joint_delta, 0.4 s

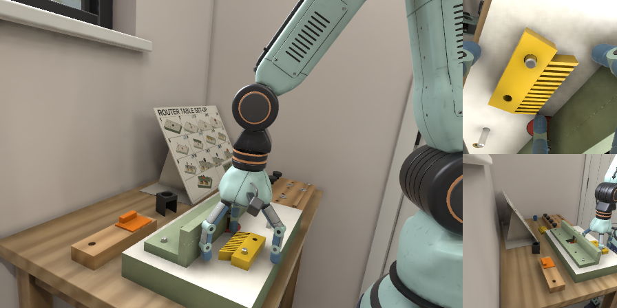R joints -7 0 139 -2 29 14, 274 37 36, 1 1 -100, 100 -10 1, 117, tips 0 -71 145, 56 32 146, -55 32 146. Torso joints 171. Base. Camera 167 481 312, 29 -93 -23, -94 -32 10

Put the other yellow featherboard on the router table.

R500497499500504500512t500487495i502501500m497501500
